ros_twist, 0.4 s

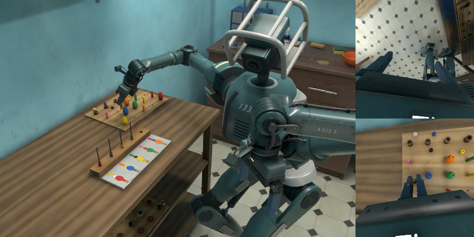R 449 -489 111, 38 -33 -86, -66 -75 0, 11. L 270 379 281, 0 0 -100, 0 -100 0, 110. Base. Camera 611 828 822, -27 -80 -53, -94 33 -2

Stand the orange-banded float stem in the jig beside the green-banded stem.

right_twist: {linear: {x: -0.083, y: 0.205, z: 0.033}, angular: {x: 0.00, y: 0.00, z: 0.17}}
right_gripper: {position: 0.000}
left_twist: {linear: {x: 0.000, y: 0.000, z: 0.000}, angular: {x: 0.00, y: 0.00, z: 0.00}}
left_gripper: {position: 0.110}
cmd_vel: {linear: {x: 0.000, y: 0.000}, angular: {z: 0.000}}
